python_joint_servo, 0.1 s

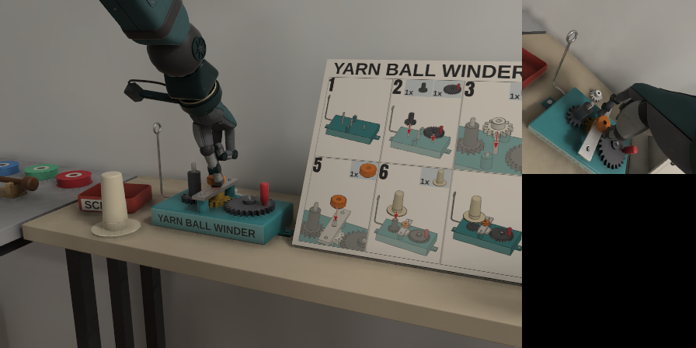R joints 13 30 101 11 0, 654 -126 825, 0 0 -100, 97 -23 0, 4, tips 1 33 124, 29 59 125, 7 44 72. Torso joints 479. Base. Camera -150 -388 1062, 94 22 -27, 22 -97 -2
arm.servo_j([0.234, 0.531, 1.768, 0.197, -0.004])
arm.gripper.move(0.004)
arm.move_thumb(0.001, 0.033, 0.124)
arm.move_index(0.029, 0.059, 0.125)
arm.move_middle(0.007, 0.044, 0.072)
torso.move(0.479)
base.move(0.000, 0.000, 0.000)

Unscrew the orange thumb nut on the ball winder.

arm.servo_j([0.234, 0.533, 1.766, 0.196, -0.005])
arm.gripper.move(0.005)
arm.move_thumb(-0.004, 0.031, 0.124)
arm.move_index(0.033, 0.061, 0.125)
